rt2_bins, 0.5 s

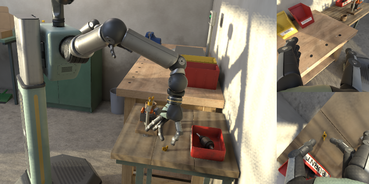R 266 -762 51, -22 -16 -96, -18 98 -12, 38, tips 0 -29 145, 23 102 129, 0 27 147, -23 102 129. L 494 77 205, 29 -83 -48, -95 -19 -25, 126, tips 0 76 145, 23 -74 147, 0 -74 147, -23 -74 147. Camera -352 -1507 621, 49 79 -36, 86 -51 5

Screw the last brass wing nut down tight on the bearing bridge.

0 129 126 129 157 95 64 178 128 128 128 128 128 128 128 128 128 128 128 128 128 128 128 128 128 128 0 128 128 128 128 128 128 128 128 128 128 128 128
